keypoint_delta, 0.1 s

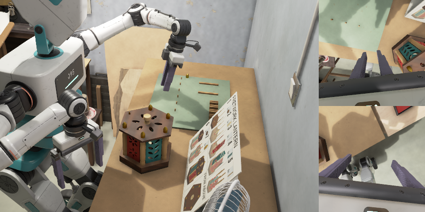R -211 800 795, 0 100 0, -71 0 -70, 128. L 55 768 1281, -19 98 -4, 22 0 -97, 32. Base. Camera 948, 2 56 83, 100 -4 0

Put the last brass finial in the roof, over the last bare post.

R500500500500501500500500500 L511513551518502501507502498 B500500500
